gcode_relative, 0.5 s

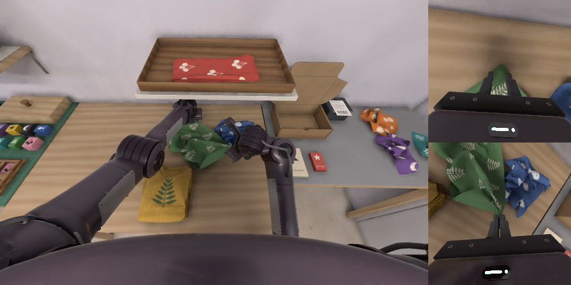R 471 -85 940, 42 9 -90, 62 -76 21, 3. L 749 113 817, 44 0 -90, 1 -100 0, 28. Base. Head 0 55. Camera 127 0 1489, 57 0 -82, 0 -100 0

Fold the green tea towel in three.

T1 G91 G1 X0.0 Y0.0 Z0.0 A0.0 B0.0 C0.0 S0.0
T2 G91 G1 X0.5 Y-0.7 Z0.0 A-0.1 B-0.1 C0.0 S23.2
